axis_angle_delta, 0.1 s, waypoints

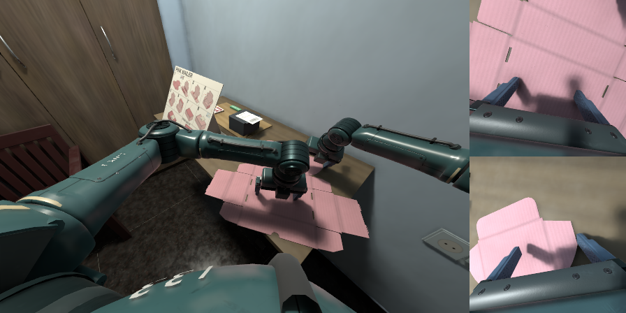R 633 -137 26, 44 12 -89, -8 -98 -17, 110. L 438 -21 17, 26 3 -97, 12 -99 0, 109. Base. Camera 108 23 438, 73 21 -65, 28 -96 0

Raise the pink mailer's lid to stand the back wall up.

right position: 0.3 0.3 0.2; rotation: 0.86 0.01 -0.51 7.3
left position: 0.0 0.0 -1.2; rotation: -0.24 0.59 -0.77 0.9; gripper: 11.0
base: 0.0 0.0 0.0
